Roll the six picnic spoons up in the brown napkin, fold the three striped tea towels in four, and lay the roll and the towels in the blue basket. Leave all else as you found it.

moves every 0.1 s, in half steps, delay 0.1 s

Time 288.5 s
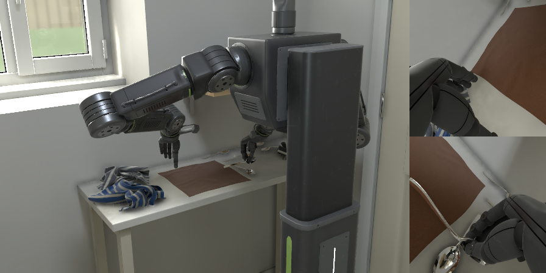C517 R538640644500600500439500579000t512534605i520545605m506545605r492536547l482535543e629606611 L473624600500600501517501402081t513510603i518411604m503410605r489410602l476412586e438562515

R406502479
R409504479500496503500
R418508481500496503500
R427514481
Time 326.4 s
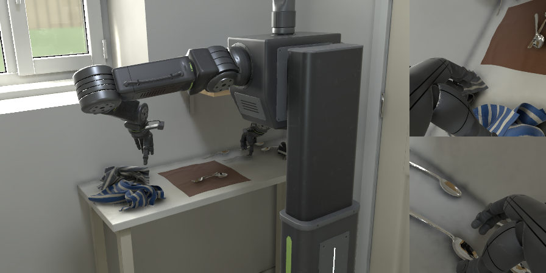C517 R544647689495599513465486593044t512511605i520568606m505568606r492534556l482532550e624599631 L453616591500600500495500400081t513510603i518411604m503410605r489410602l476412586e440543500

R503514497
R501514499
R501512499
R501510499
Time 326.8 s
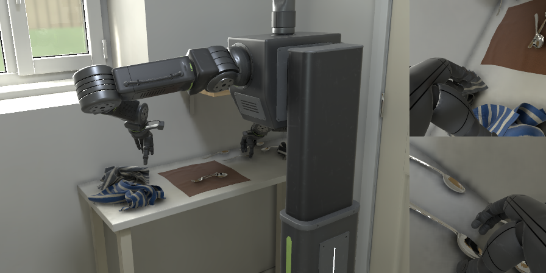C517 R544649689495599512465487593044t512511605i520568606m505568606r492534556l482532550e623600630 L453616591500600500495500400081t513510603i518411604m503410605r489410602l476412586e440543500

hold
hold
Rt500502500i500499500m500498500
Rt500506500i500495500m500495500
Rm500495500
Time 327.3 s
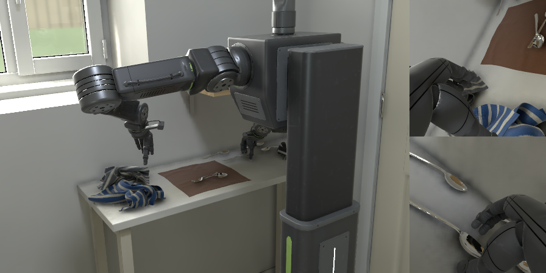C517 R544650689495599512465487593044t512511605i520568606m505568606r492534556l482532550e623600630 L453616591500600500495500400081t513510603i518411604m503410605r489410602l476412586e440543500

Ri500495500m500494500
Rt500505500i500494500m500494500
Ri500494500m500494500
Rt500505500i500494500m500494500
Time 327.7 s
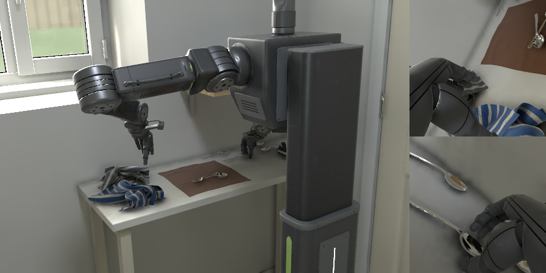C517 R544650689495599512465487593032t512516605i520561606m505560606r492534556l482532550e623600630 L453616591500600500495500400081t513510603i518411604m503410605r489410602l476412586e440544500

Rt500505500i500493500m500494500
Rt500505500i500494500m500494500
Rt500505500i500493500m500494500
Rt500501500i500493500
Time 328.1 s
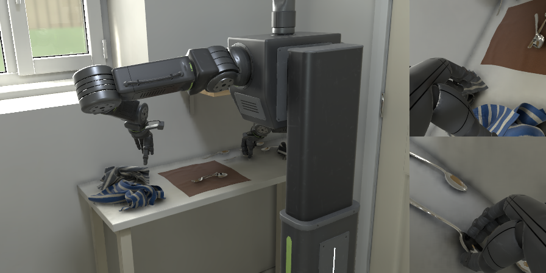C517 R544650689495599512465487593019t512521605i520553606m505553606r492534556l482532550e623600630 L453616591500600500495500400081t513510603i518411604m503410605r489410602l476412586e440543500

Ri500493499m500500499
Ri500493499
Rt501507499i500496499m500497499
Rt501514496i499495498m500493498r500500498l500500498
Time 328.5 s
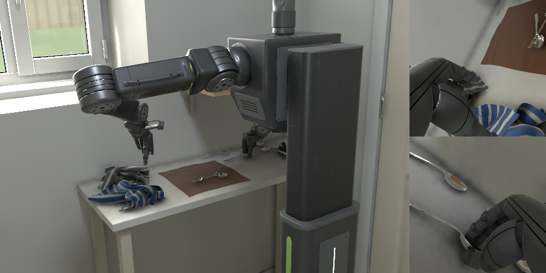C517 R544650689495599512465487593013t512522605i520546606m505551605r492534556l482532550e623600630 L453616591500600500495500400081t513510603i518411604m503410605r489410602l476412586e440543500

Rt502518494i498494497m500491497
Rt501514495m500493497r500500497l501500498
Ri498493497l501500498
Rr500500498
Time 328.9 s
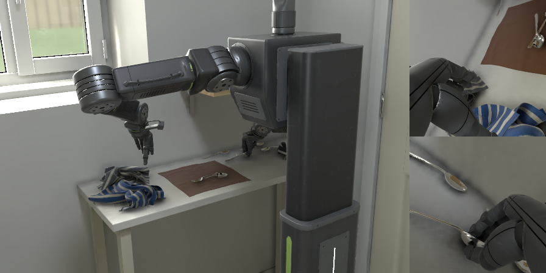C517 R544650689495599513465486593001t513531603i519544605m505546604r492534553l482533548e623600630 L453616591500600500495500400081t513510603i518411604m503410605r489410602l476412586e440543500

Ri498492496r500500498l500500498
Rt502512496m499494498r500500498l500500498
Ri499492497r500500498
Rt502513496r500500498l500501498
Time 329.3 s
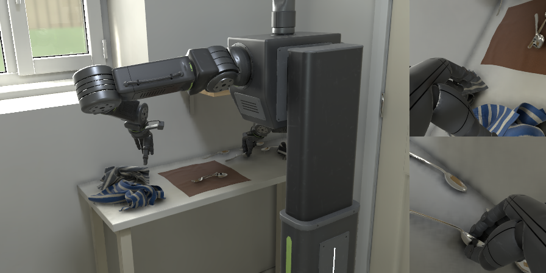C517 R544650689495599513465486593001t513530603i518543604m505545604r492533551l483533546e623600630 L453616591500600500495500400081t513510603i518411604m503410605r489410602l476412586e440543500

Rr500500498
Rr500501498
hold
R503500500
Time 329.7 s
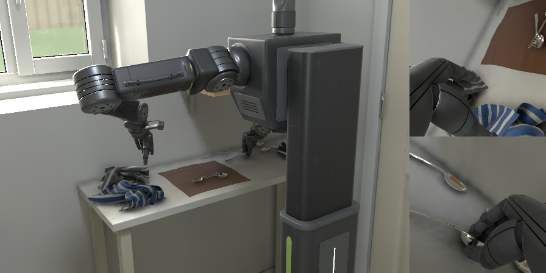C517 R544650689495599513465486593001t513530604i520543605m505545604r492534548l482534544e623600630 L453616591500600500495500400081t513510603i518411604m503410605r489410602l476412586e440543500

R504496499
R504488496
R506482495i498492496r499501499l500501499
R504478493t502515495i497490496m500493497
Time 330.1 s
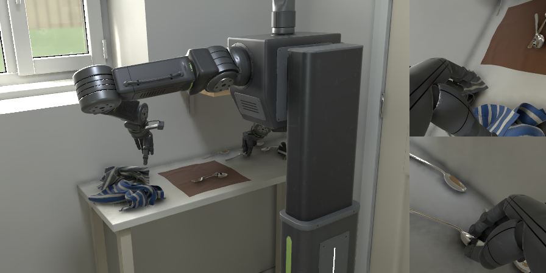C517 R544649689495599512465487593001t513531604i520543605m505545604r492534548l482534544e623600630 L453617591500600500495500400081t513510603i518411604m503410605r489410602l476412586e440544500

R506476492
R506476492
R504476493
R506478495
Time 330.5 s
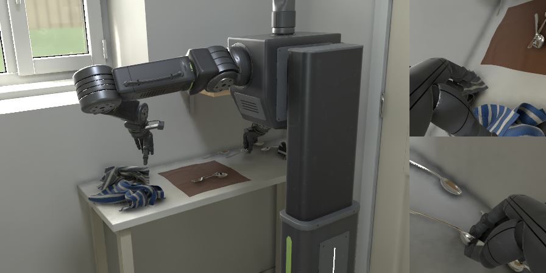C517 R545645687495599513465486593000t513531604i519543605m506544605r491535547l482535543e625599630 L453616591500600500495500400081t513510603i518411604m503410605r489410602l476412586e440543500

R504482496
hold
hold
hold
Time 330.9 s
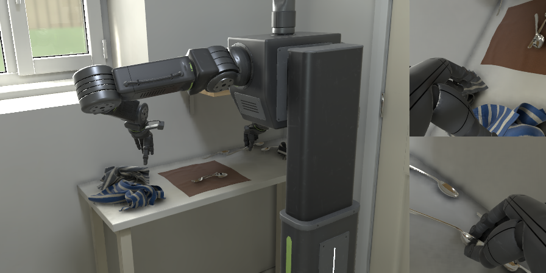C517 R545643687495599512465487593000t513531604i519543605m506544605r491535547l482535543e626598630 L453616591500600500495500400081t513510603i518411604m503410605r489410602l476412586e440543500

R485498476503498503500
R470496451504494504500
R458496432505492506500e488520478
R454494428505492506500e485520478
R454496428505492506500
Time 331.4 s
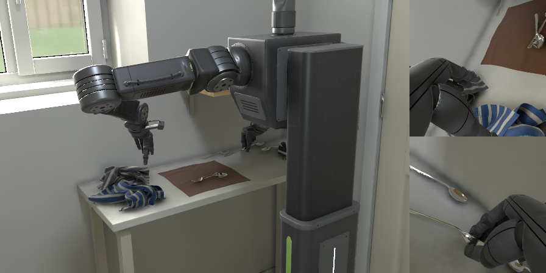C517 R541642681493599514463484591000t513531604i519543605m506544605r491535547l482535543e625600628 L453616591500600500495500400081t513510603i518411604m503410605r489410602l476412586e440543500

R454496428504492507500
R454496428504492507500
R454496428504494507500
R452498429504494507500
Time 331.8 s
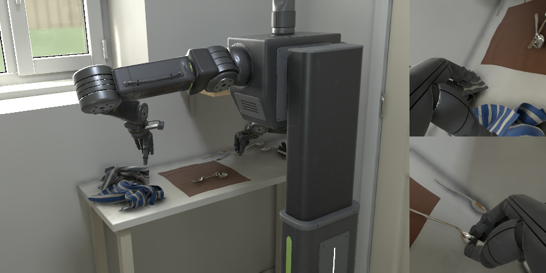C517 R533642668488598517459480589000t513531604i519543605m506544605r491535547l482535543e622604623 L453616591500600500495500400081t513510603i518411604m503410605r489410602l476412586e440544500

R452500429504496507500
R454500431503496509500e468522469
R454502431501498507500e467520468
R452502432501498507500e464520468
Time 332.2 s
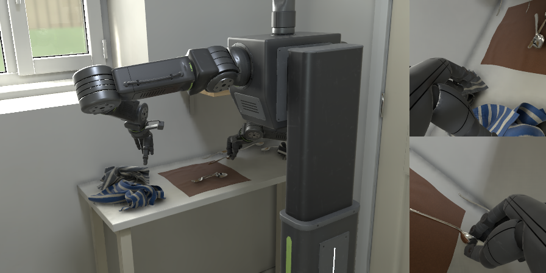C517 R524642656484597519458476587000t513531604i519543605m506544605r491535547l482535543e617609617 L453617591500600500495500400081t513510603i518411604m503410605r489410602l476412586e440544500

R452504432501498507500e463520464
R454506434501498507500e466518464
R459508439501498507500t502514495m499493496r500501499l500501500
R467514451501498507500
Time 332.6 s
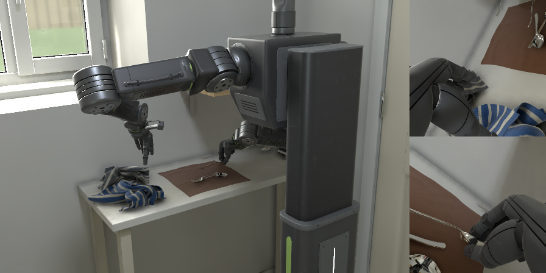C517 R515642645480596519458474587000t513531604i519543605m506544605r491535547l482535543e611612611 L453617591500600500495500400081t513510603i518411604m503410605r489410602l476412586e440544500

R476518463
R488514478
R496508490
hold
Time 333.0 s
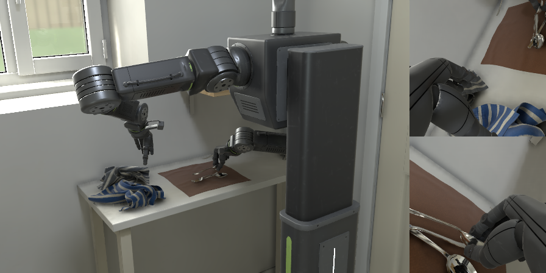C517 R510645638477595520458472586000t513531604i519543605m506544604r491536547l482535543e607614606 L453617591500600500495500400081t513510603i518411604m503410605r489410602l476412586e440544500

R501500499
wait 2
R503502500
R503506500
R503508500
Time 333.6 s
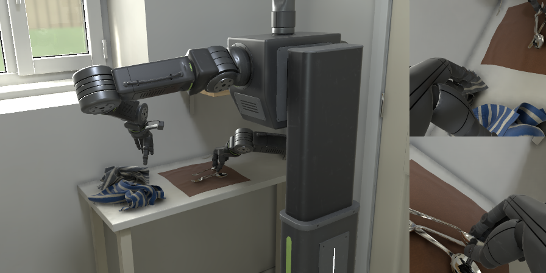C517 R510646637477595520458472586000t513531604i519543605m506544604r491536547l482536543e607614606 L453617591500600500495500400081t513510603i518411604m503410605r489410602l476412586e440544500

R503510500
R503508500
R503508500
R503506500
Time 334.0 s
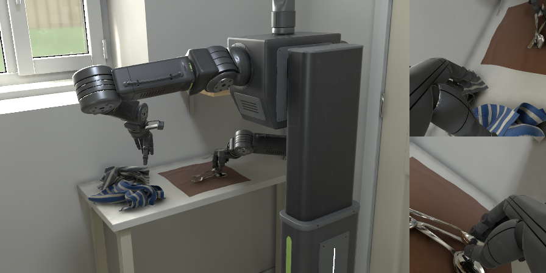C517 R510647637477595520458472586000t513531604i519543605m506544604r491536547l482536543e607614606 L453617591500600500495500400081t513510603i518411604m503410605r489410602l476412586e440544500

hold
hold
hold
Rt501511496i499493497m499495497
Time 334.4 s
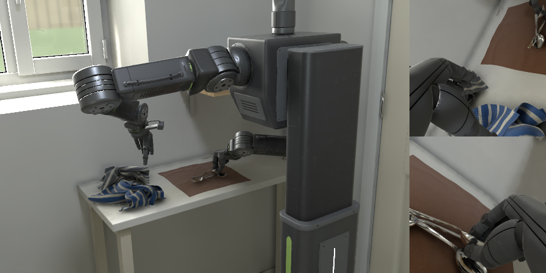C517 R510648637477595520458472586000t513531604i519543605m506544604r491536547l482536543e607614606 L453617591500600500495500400081t513510603i518411604m503410605r489410602l476412586e440544500

Rt500504499i500498499m500498499
Rt500499500i500501500m500501500
Rt500499500i500501500m500501500
Rt500498500i500502500m500502500
Rt500498500i500502500m500503500
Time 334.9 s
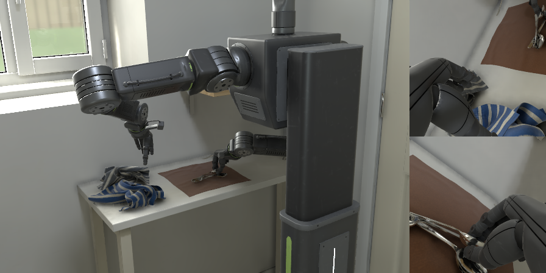C517 R510648637477595520458472586004t513529604i519544605m506545605r491536547l482536543e607614606 L453617591500600500495500400081t513510603i518411604m503410605r489410602l476412586e440544500

Rt500495500i499507500m500507500r500499501l500499501
Rt500489500i500514500m500512500l500500502
Rt500492500m500511501r500500504l500499503
Ri501508500r500499503l501498505
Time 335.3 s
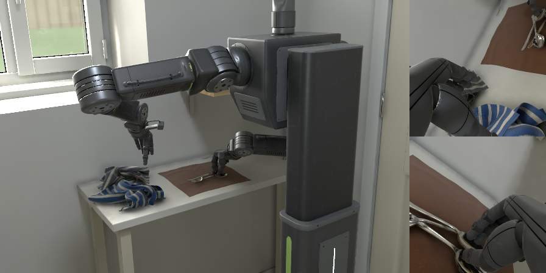C517 R510648637477595520458472586016t512524604i519551605m506552604r491535548l481535544e607614606 L453616591500600500495500400081t513510603i518411604m503410605r489410602l476412586e440544500

Rt500499500r500499506
Rl500500502
Rr500500504l500500501
Rl500500501
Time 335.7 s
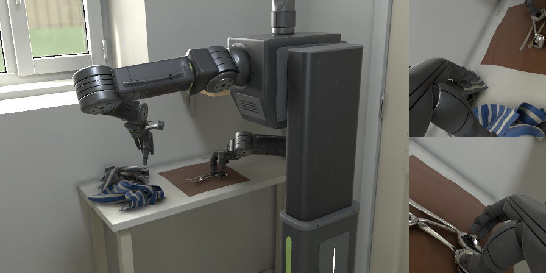C517 R510648637477595520458472586028t512519604i520559605m506559605r492534553l482533548e607614606 L453617591500600500495500400081t513510603i518411604m503410605r489410602l476412586e440544500

Rr500500501
hold
Rl501500501
hold
R501496499t500499500i500502500m500502500
R503484500
R504472502501502499500t500497500i500503500m500503500
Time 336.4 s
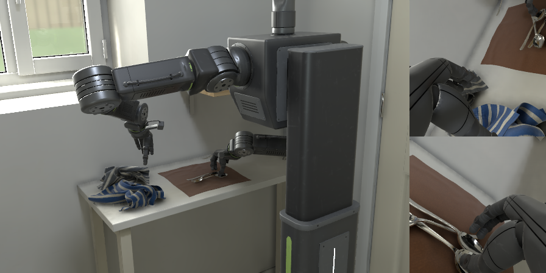C517 R510648637477595520458472586029t512518604i520560605m506560605r492534555l482533550e607614606 L453617591500600500495500400081t513510603i518411604m503410605r489410602l476412586e440544500

R507466510500502497500
R509466519e496500504
R513474540502498496500e501498507
R519482561500498494500
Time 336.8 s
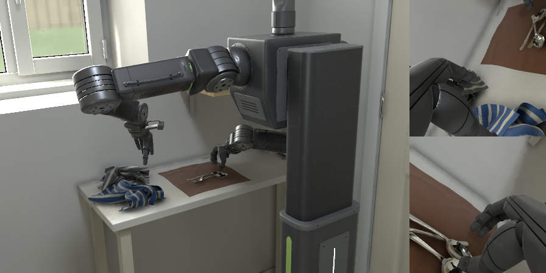C517 R511643639478596520458473587034t512516604i520562605m506563605r492534555l482533550e607614606 L453617591500600500495500400081t513510603i518411604m503410605r489410602l476412586e440544500

R523492580502496493500
R526496588502496493500
R526498594503496494500
R527498596502496496500
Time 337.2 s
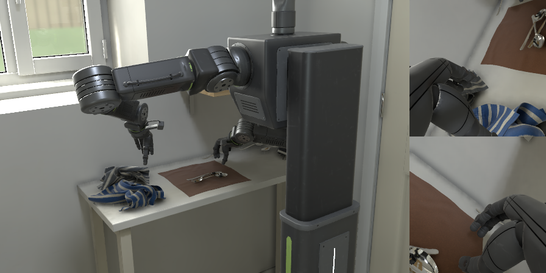C517 R514641653482596520455474585034t512516604i520563605m506563605r492534555l482533550e608612611 L453616591500600500495500400081t513510603i518411604m503410605r489410602l476412586e440544500

R527496596502496496500
R527498596500496494500
R526498594502496493500
R523498591502496493500
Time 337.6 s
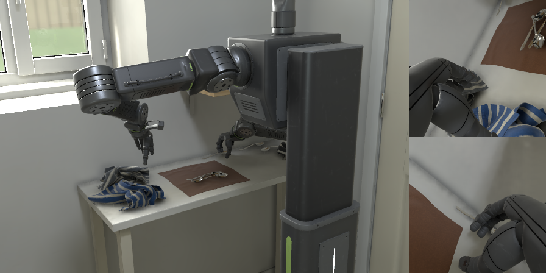C517 R518641670485597520452475584034t512516604i520563605m506563605r492534555l482533550e610608621 L453616591500600500495500400081t513510603i518411604m503410605r489410602l476412586e440543500

R520500585502496496500
R516502578500496497500e500474547
R514504570
R508506564
